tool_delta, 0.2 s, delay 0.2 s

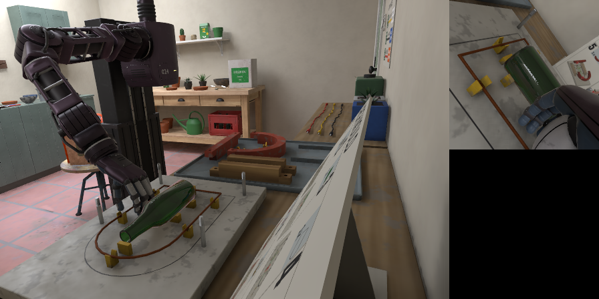R -207 280 545, -5 99 -11, 97 2 -23, 44, tips 12 11 104, 17 68 105, 3 67 105, -11 68 102, -23 70 91. Base. Camera 321, -2 29 96, 100 6 0

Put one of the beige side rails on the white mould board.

R511512462499500491501t500501500i500500500m500502500r500500500 B500500500
